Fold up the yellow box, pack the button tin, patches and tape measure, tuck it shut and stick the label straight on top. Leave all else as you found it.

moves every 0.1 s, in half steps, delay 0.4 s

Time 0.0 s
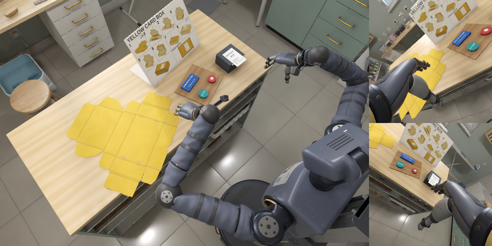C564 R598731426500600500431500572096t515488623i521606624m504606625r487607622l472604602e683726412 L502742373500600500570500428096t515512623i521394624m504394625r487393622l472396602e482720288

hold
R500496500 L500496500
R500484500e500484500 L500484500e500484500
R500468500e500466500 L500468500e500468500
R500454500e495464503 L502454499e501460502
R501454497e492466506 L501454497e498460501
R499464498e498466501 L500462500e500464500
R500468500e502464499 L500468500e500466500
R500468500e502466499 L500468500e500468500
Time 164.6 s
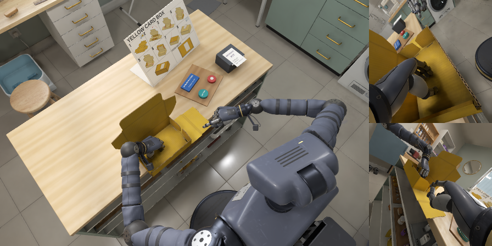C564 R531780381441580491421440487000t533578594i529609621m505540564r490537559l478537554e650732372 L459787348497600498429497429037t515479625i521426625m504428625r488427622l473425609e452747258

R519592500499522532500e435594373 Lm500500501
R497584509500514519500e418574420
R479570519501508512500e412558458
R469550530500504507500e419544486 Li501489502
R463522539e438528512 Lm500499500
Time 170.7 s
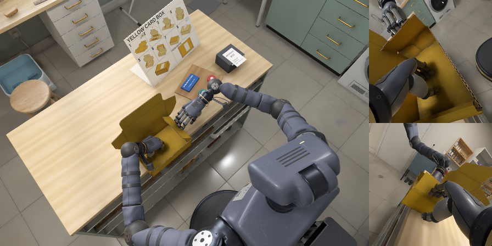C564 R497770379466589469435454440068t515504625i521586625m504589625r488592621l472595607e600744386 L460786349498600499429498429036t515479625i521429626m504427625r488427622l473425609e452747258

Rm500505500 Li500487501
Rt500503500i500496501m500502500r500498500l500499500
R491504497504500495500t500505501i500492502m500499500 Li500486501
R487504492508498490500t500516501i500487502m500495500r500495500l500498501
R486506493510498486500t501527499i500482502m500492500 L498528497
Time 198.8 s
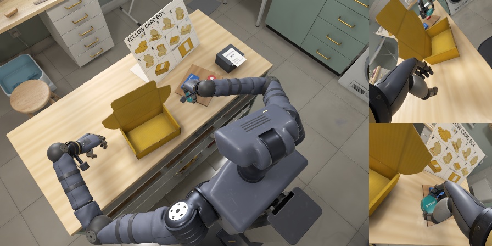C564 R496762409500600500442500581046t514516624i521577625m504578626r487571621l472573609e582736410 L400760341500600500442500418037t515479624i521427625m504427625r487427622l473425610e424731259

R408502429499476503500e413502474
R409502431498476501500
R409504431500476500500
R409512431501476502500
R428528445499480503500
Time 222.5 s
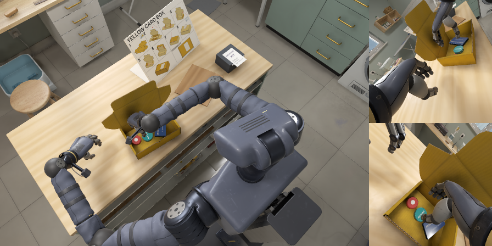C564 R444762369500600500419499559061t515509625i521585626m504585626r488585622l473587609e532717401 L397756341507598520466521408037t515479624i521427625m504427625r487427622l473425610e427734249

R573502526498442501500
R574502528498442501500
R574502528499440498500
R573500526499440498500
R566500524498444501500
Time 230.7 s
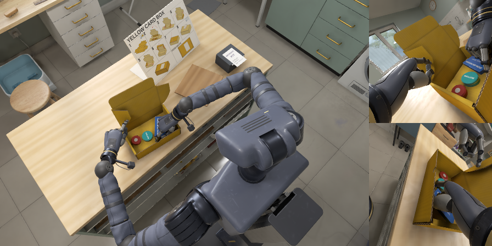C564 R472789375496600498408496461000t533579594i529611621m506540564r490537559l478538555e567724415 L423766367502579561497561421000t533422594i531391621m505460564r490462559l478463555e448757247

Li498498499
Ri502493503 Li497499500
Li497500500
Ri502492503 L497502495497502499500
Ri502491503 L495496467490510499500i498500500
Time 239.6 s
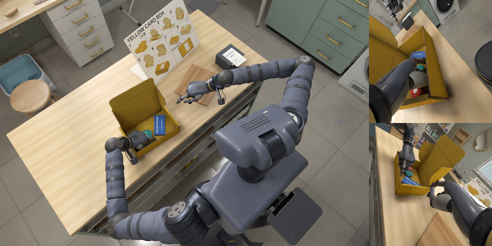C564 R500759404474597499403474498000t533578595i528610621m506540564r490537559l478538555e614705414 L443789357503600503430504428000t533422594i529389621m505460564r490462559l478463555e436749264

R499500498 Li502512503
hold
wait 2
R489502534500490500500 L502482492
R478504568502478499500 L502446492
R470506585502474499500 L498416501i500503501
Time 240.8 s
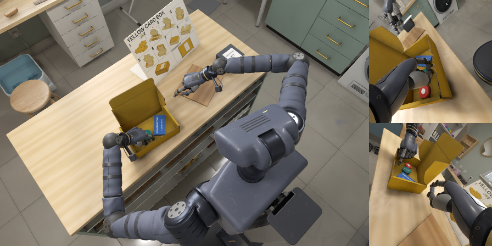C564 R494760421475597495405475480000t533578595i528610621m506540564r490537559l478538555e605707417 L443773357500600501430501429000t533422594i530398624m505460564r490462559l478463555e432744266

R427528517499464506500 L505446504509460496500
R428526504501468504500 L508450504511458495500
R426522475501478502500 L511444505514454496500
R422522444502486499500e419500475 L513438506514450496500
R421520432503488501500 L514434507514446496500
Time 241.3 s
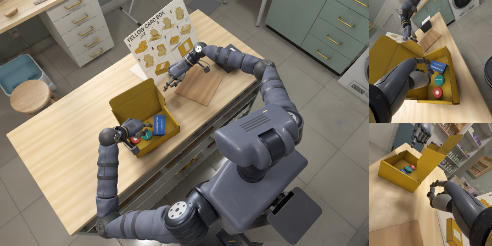C564 R476766432475595482421469447000t533578595i528610621m506540564r490537559l478538555e572718418 L445752358501600508452507413000t533422594i529390621m505460564r490462559l478463555e429739263

R428516435503490501500 L512432514514446496500
R456512459 L507430529515446497500
R485504488500500500500 L500426548515446497500
L493428569513452501500
L486432584509460503500
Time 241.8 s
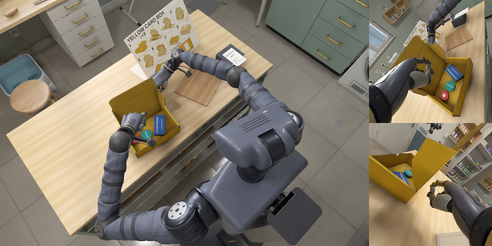C564 R455772418478595479431469435000t533578595i528610621m506540564r490537559l478538555e547720410 L448734360498598521498521402000t533422594i529390621m505460564r490462559l478463555e428738265

L480436590509466503500
L479438591509468503500
L479438591508468504500
L483442586508470504500
L490464554505482504500
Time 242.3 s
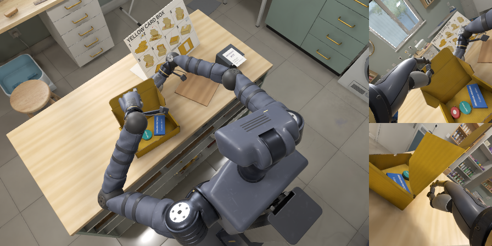C564 R453772417478595478431469435000t533578595i528610621m506540564r490537559l478538555e546720409 L445715380487595529538532413000t533422594i529390621m505460564r490462559l478463555e429730293

hold
hold
hold
hold
L501500502
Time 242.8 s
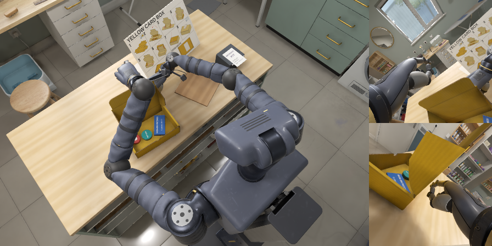C564 R453772417478595478431469435000t533578595i528610621m506540564r490537559l478538555e546720409 L441703397478593530554537424000t533422594i529390621m505460564r490462559l478463555e434720310

R504500502 L502500503
hold
hold
hold
Lt500502502i499500500m500500501
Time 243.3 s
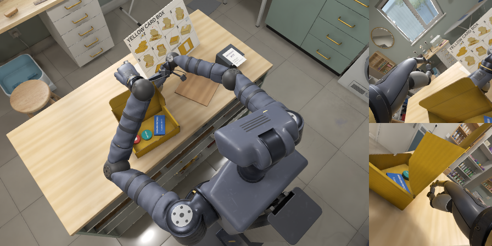C564 R453772417478595479431469435000t533578595i528610621m506540564r490537559l478538555e546720409 L440703397478593530554537424000t533422594i529390621m505460564r490462559l478463555e434720310

Lt499515515i497501501m500502512r500502505l500500501
Lt493546531i495502502m500490541r499501529l501504513
Lt488573527i494503502m499459556r498474556l500495539
Lt486567512i495503502m499436543r497437554l496461551
Lt489546498m499447518r498438529l496433531
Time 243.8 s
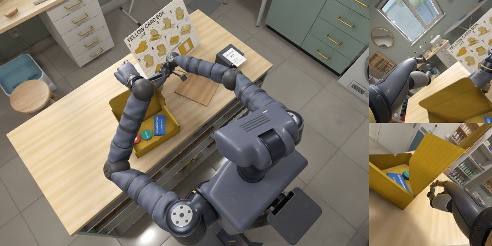C564 R453772417478595479431469435000t533578595i528610621m506540564r490537559l478538555e546720409 L440703397478593530554537424000t532426599i528390622m505461568r490463560l478463555e434720310

Lm499473502
Lm500490499r500484498
Lt499503499r500491499l499490496
Ll499494497
Lt499496501i500505501m500505500r500505500l499500500
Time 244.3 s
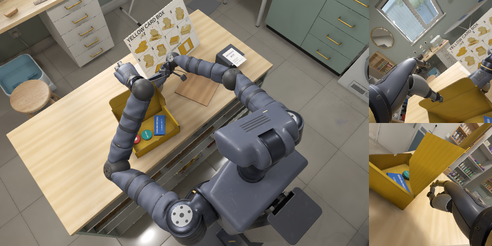C564 R453772417478595479431469435000t533578595i528610621m506540564r490537559l478538555e546720409 L440703397478593530554537424096t516510624i521395625m504397626r487402623l474407607e434720310

R502500499 L502506499t499489501i500512501m500512500r500512500l500507504
L502512499t500488501m500512500r500511500
R503500498 L500514500t500488500i500507499m500512500r500511500l501506503
R502500496 L500512500t500488500i500507499m500512500r500511500l500508503
R502500496 L502512499t500499500i500499500m500501500r500505500l500506502
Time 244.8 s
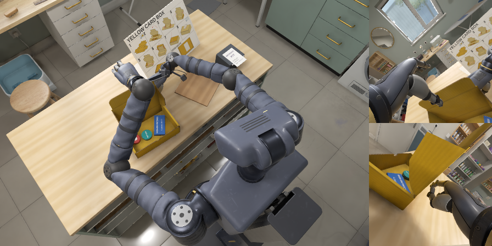C564 R453772417478595479431469434000t533578595i528610621m506540564r490537559l478538555e546720409 L440704397478593530554537424091t515507624i521403627m504400625r487401622l472400605e434720310

R502498496 L502512499t500493500i500503500m500501500r500505500l500507501
R503498498 L502514499t500496500i500504500m500504500
R503500498 L502514499t500496500i500503500m500505500
L500514500t500499500i500503500m500504500
R502500496500498500500 L500512500t500495500m500501500
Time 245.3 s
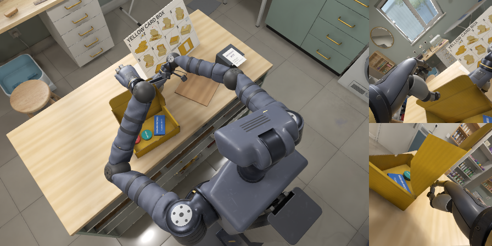C564 R454772416478595479431469434000t533578595i528610621m506540564r490537559l478538555e547721410 L441707397478593530554538424068t515494625i521410626m504411625r487414622l472412609e434723308

L502512499t501487499i500506500m500502500
R502498496 L501514497t500498500i500501500
R502498496 L500514500t500505500m499500500
L500514500t499498500i500505500m500505500r500505500l500506500
R502500499 L502514499t500495500i500511500m500512500r500512500l500513500
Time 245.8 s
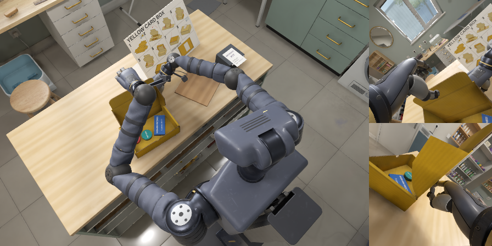C564 R455772415478595478432469434000t533578595i528610621m506540564r490537559l478538555e548721410 L441711397478593530554537424053t515484624i521417626m504417625r487416622l472414609e435725307

L501514497t500491500i500512500r500512500
L499514498t500495499i500502499m500501499r500506499l500505500
L500514500t500499500i500503500m500502500r500503499l500502500
L500516500t500499500i500504500r500501500
L502516499t501492499i500508499m500505500
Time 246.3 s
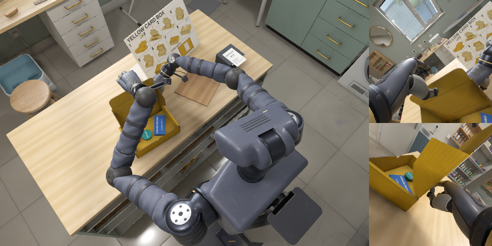C564 R455772415478595478432469434000t533578595i528610621m506540564r490537559l478538555e549721410 L441715397478593530554537424038t515480624i521427626m504428625r487427622l472426609e435728306

L502516499t500498500i500502500m500501500
L500514500i500498500
L500514500
L502514499
L502508499
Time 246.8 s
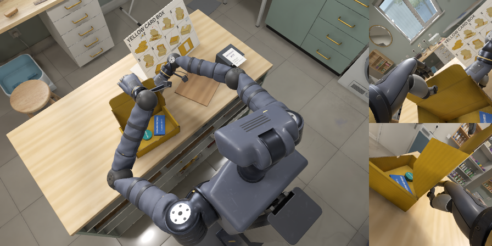C564 R455772415478595478432469434000t533578595i528610621m506540564r490537559l478538555e549721410 L441719396478593530554537424027t516474624i521434625m504431625r487429622l472427609e435731304

L500502500
Li500501500m500501500r500501500l500501500
Lt500496500i500505500m500505500r500505500l500505500
Lr500505500l500505500
Lt500496500i500505500m500505500r500505500l500505500
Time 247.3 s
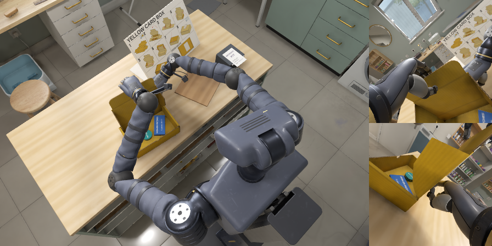C564 R455772415478595478432469434000t533578595i528610621m506540564r490537559l478538555e549721410 L441722396478593530554537424031t515476624i521431625m504430625r487430622l472428609e436732303

Lt500496500i500505500m500505500r500505500l500505500
Li500505500m500505500r500505500l500505500
Lt500497500i500505500m500505500r500506500l501505500
Lt499496500i500505500m500505500r500506500l501505500
Li500505500m500505500r500506500l500505500
Lt500496500i500506500m500505500r500506500l500505500
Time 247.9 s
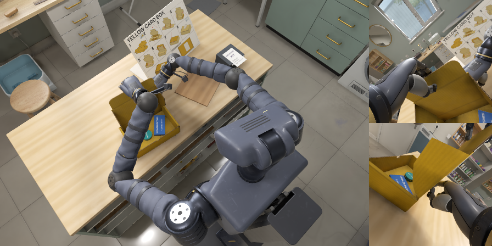C564 R455772415478595478432469434000t533578595i528610621m506540564r490537559l478538555e549721410 L441722396478593530554537424016t516470624i521439625m504438625r487438622l472436609e436732303

Lt500496500i500506500m500505500r500505500l500505500
Lt500499500i500502500m500501500r500505500l500501500
Lt501492498i500504498m500501499l501501500
Lt502484494i500507496m500502498r500503499l501501500
Lt502480493i499508496m500504498r501505498
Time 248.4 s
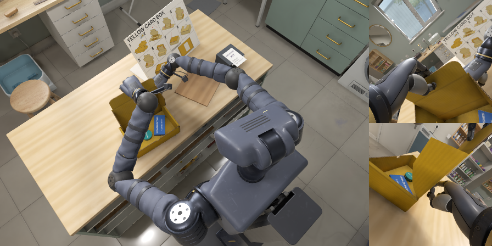C564 R455772415478595478432469434000t533578595i528610621m506540564r490537559l478538555e549721410 L441722396478593530554537424004t515466625i521447626m504446626r487447622l472443609e436732303

Lt502482493l500502499
Lt502482493i499509496m500504498l500503499
Ll500502499
L500500500
Lm501503499r501505498
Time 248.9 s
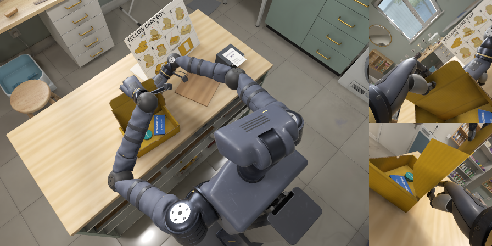C564 R455772415478595478432469434000t533578595i528610621m506540564r490537559l478538555e549721410 L441722396478593530554537424000t515463624i520449624m504448624r487449623l472444609e436732303

Rt499499500
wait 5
R499500498 L499500498
hold
Rt501500500
hold
Rt501501500
hold
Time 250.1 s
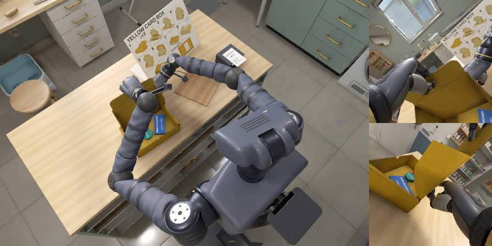C564 R455772415478595478432469434000t533578594i528610621m506540564r490537559l478538555e549721410 L441722396478593530553537424000t515463624i520449624m505449624r487450622l472445609e435732303

L504502492508498504500
L514502481519498514500e493520468
L520506472525498517500
L519508471527500518500
L518512473528500520500
L518516476529500519500
L518522476529500519500
L516526477532498522500
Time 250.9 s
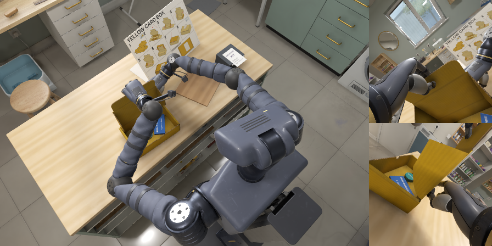C564 R455772415478595478432469434000t533578594i528610621m506540564r490537559l478538555e549721410 L444722392469585542550553431000t515463624i520449624m505449624r487450622l472445609e435738294

L511534481535498525500t501484494m500504498r501505497l501501500e519544437
L507542486538498525500e522542435
L503548491538500525500
L500554493539500527500t502483494i500510496m500504498r501504498
L496556498539498527500e528532467
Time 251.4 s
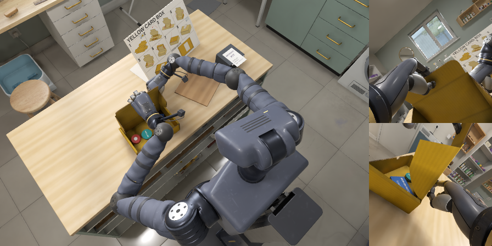C564 R455772415478595478432469434000t533579594i528610621m506540564r490537559l478538555e549721410 L448724386453561564535579450000t515462623i520448625m505449624r487449623l472444609e438749280

L495554503538498528500e520520487
L493550504538500528500e515512504
Rt499499500 L492548506537502526500
L494536506527502518500
L496520505512500507500r500503498
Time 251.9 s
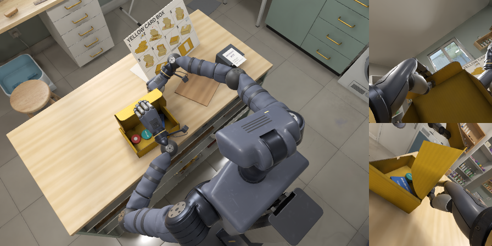C564 R455772415478595478432469434000t533579594i528610621m506540564r490537559l478538555e549721410 L450732384442519579511598484000t515460623i521448625m504447625r488448622l473445609e445757270

L497512502
hold
hold
R496500501 L497506502493498493500t501488496i499507498m500503499r500502499
R494500502500498500500 L495504503489498491500t500496499i500502500m500501500r500501500
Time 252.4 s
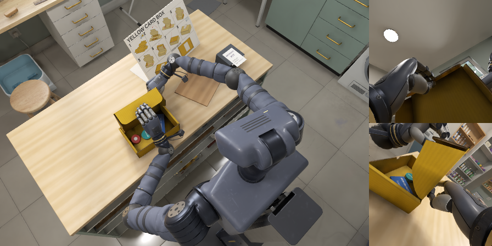C564 R455772415478595478432469434000t532578594i528610621m506540564r490537559l478538555e549721410 L449737384441490580494599508000t515461624i521448625m504447625r487448622l473445609e447758273

R494500502500496500500 L497504502486496490500t500501500i500499500m500499500r500499500l500499500
R494500502 L497504502486496490500i500500499m500500499r501500500
R494500502502498499500 L498500504488496489500t500501500i500500499m500500499r500499499l500498500
R496500501502496499500 L497500502488496489500i500502499m500502499r500501499l500499500
L502502499485498488500t500506500i500494500m500494500r500494499l500493500
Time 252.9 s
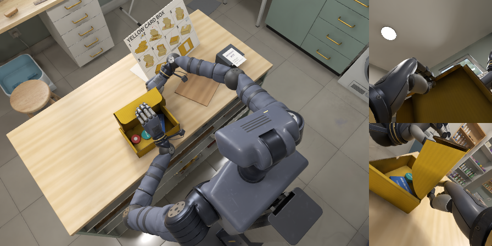C564 R454772415478595478433469433000t532578594i528610621m506540564r490537559l478538555e547721409 L449737385440497580498600502002t515462624i521446626m504445626r487446622l473445609e447759272

R501498497 L504504492482498488500t500505500i500494499
R503498498502502499500 L508504490482500488500t500512500i500486499m500488499r501484499l500491500
R503500498 L509504489484500487500t500504500i499493499m500494499r501491499l499495500
R502500496 L509504489484500487500t500509501i499488499m501488499r501487499l499490500
R502500496502502499500 L508504487484500487500t500505500i499493499m501493499r500496500
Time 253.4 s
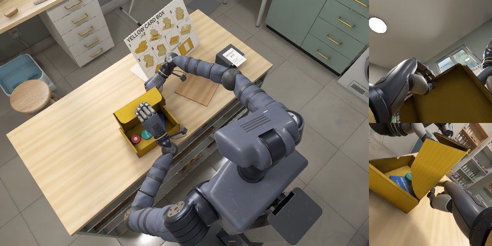C564 R453772414479595478434470431000t532578594i528610621m506540564r490537559l478538555e545720409 L450737384438513578509599490014t515467624i521439626m504438626r487440622l473438609e448760270

R504498495 L511508483484500487500t500508500i500491499m500491499r500496501l500491500
R507498496501502497500 L517512479485500488500t500506500i500494500m500494499r499498501l500494500
R506498494501504497500 L521514474486498490500t500506500i500495500m500494499r499497500l500494500e506504487
R504498495502504499500 L522516471486500490500t500507500i500499501m500498501r500496500l500494500e504504485
R504498495502502499500 L522518471488500489500i500501501m500501501r500497500e508506483
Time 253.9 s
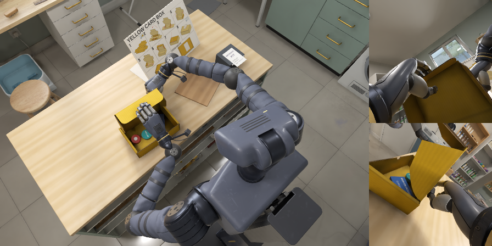C564 R454771414480596480432472432000t532578594i528609621m506540564r490537559l478538555e548720410 L453739380442532574520595475041t515478624i520422624m505422624r488424621l473426609e450761267

R506498494503502498500i501501500 L522520471488500489500t500505500i500501501m499501501r500497500l500496500
R506498494503502498500 L521522474489500491500l500497500
R506498494501502497500 L520526475490500492500t500504500i501500500m499500500r500497500l500496500
R504498495501502497500i502500500 L520528475490500492500r500499500
R504500495503502498500e507490507 L520528475490498492500t500503500i501499500m500501500r500498500l500498500
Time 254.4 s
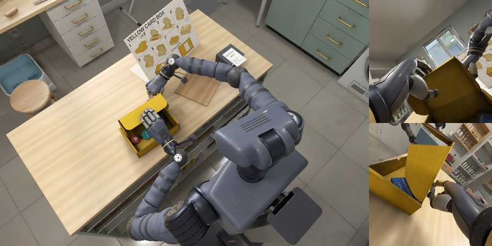C564 R456771412481597483430474434000t532578594i528610621m506540564r490537559l478538555e552720412 L459744373445547569529588463057t515487624i521416625m504416625r487417622l473417609e452763262

R506500494503502498500i502500500 L516528477490498492500r500499500
R506502494 L516526480490500492500
R504504492502502499500 L514526481490500492500i499500500
R504504492i503500500 L513526484493500493500m500503501e503502491
R504504495501500497500 L506516491495500496500m500504501e499500496
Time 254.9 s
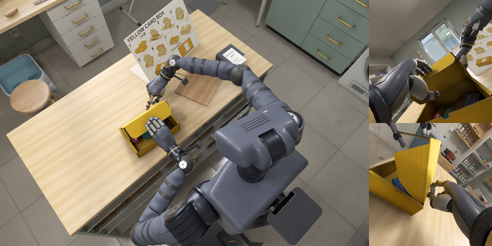C564 R457770411483597485427477435000t532578594i528610621m506540564r490537559l478538555e555718414 L465751365448556564535583456063t514492624i522414625m504413625r487414622l473412609e455765257

hold
Ri504499500 L498502501499500498500
hold
hold
R502504496i504498500 L500508500
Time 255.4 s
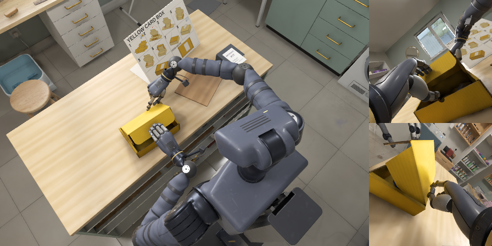C564 R458771410484598486426478437000t532578594i528611621m506540564r490537559l478538555e557718414 L468755362451562561538578451063t514492624i521414625m504415626r487414622l473412609e456765255

R504504495 L502514499m501501500
R506506494502500499500 L502518499m501500500
R506508494 L502518499
R506508494i504497501 L502518499502500499500m500499500
R504508492502498499500 L499520503503500501500
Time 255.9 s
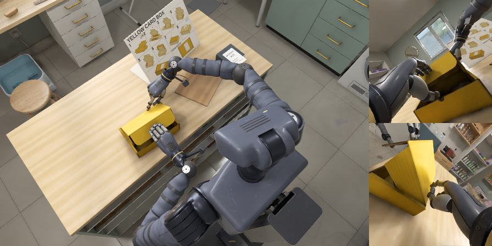C564 R458771410483598486425478437000t532578594i528611621m506540564r490537559l478538555e557718414 L468757361451562561539578451062t514492624i521414625m504416625r487414622l473412609e457765254

Ri505496502 L498522504m500498500
R506508494501498497500 L496522505
R506508494502500496500 L496522505501500502500
R506510494i506497501 L494522506i501500500
R504510492503500498500 L494524506
